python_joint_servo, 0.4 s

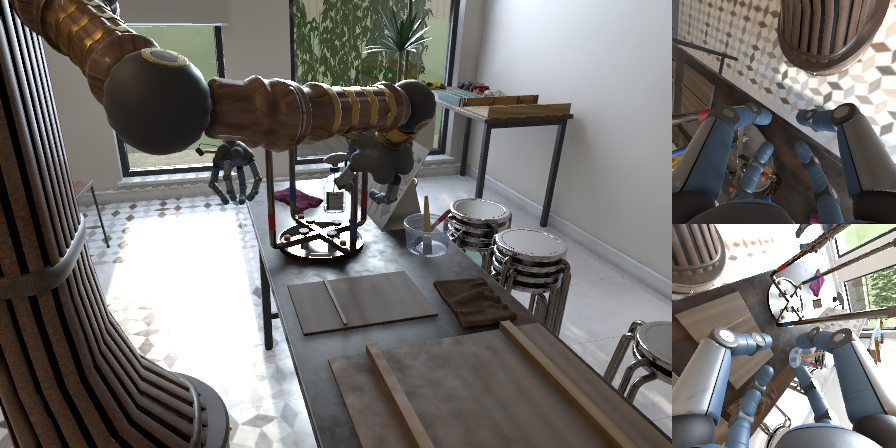R joints 71 73 -99 100 116 -64 -2, 630 -240 346, 0 74 -67, 93 24 26, 55, tips 0 -37 178, 37 0 179, 0 37 179, -37 0 179. L joints 98 66 -128 119 78 -57 2, 393 291 129, 0 -51 -86, -93 31 -18, 56, tips 0 37 179, 38 0 178, 0 -38 179, -37 0 179. Torso joints 499. Base. Camera 301 -1199 685, 24 88 -40, 96 -26 1
right.servo_j([1.238, 1.272, -1.723, 1.752, 2.031, -1.110, -0.042])
right.gripper.move(0.055)
right.move_thumb(0.000, -0.037, 0.178)
right.move_index(0.037, 0.000, 0.179)
right.move_middle(0.000, 0.037, 0.179)
right.move_ring(-0.037, 0.000, 0.179)
left.servo_j([1.706, 1.147, -2.233, 2.078, 1.364, -1.001, 0.038])
left.gripper.move(0.056)
left.move_thumb(0.000, 0.037, 0.179)
left.move_index(0.038, 0.000, 0.178)
left.move_middle(0.000, -0.038, 0.179)
left.move_ring(-0.037, 0.000, 0.179)
torso.move(0.499)
base.move(0.000, 0.000, 0.000)

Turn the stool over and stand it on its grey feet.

right.servo_j([1.262, 1.130, -1.795, 1.562, 2.163, -1.125, 0.088])
right.move_index(0.037, 0.000, 0.178)
right.move_middle(0.000, 0.038, 0.178)
right.move_ring(-0.037, 0.000, 0.178)
left.servo_j([1.724, 1.146, -2.232, 2.032, 1.495, -0.975, 0.052])
left.gripper.move(0.055)
left.move_thumb(0.000, 0.038, 0.179)
left.move_ring(-0.038, 0.000, 0.179)
